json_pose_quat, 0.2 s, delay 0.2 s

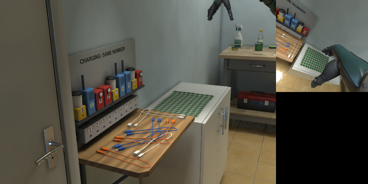R 483 -198 528, 0 0 -100, 100 0 0, 96, tips 15 -12 123, 21 106 124, 4 106 125, -13 107 122, -28 104 102. Base. Camera -58 1341 625, 55 -78 -29, -83 -56 -3
{"arm": {"position": [0.483, -0.198, 0.528], "rotation": [0.002, -0.707, -0.707, -0.001], "gripper": 0.096, "thumb": [0.015, -0.012, 0.123], "index": [0.021, 0.106, 0.124], "middle": [0.004, 0.106, 0.125], "ring": [-0.013, 0.107, 0.122], "little": [-0.028, 0.104, 0.102]}, "base": [0.000, 0.000, 0.000]}

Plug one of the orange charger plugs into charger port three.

{"arm": {"position": [0.486, -0.194, 0.528], "rotation": [0.001, -0.707, -0.707, 0.000]}, "base": [0.039, 0.050, 0.022]}
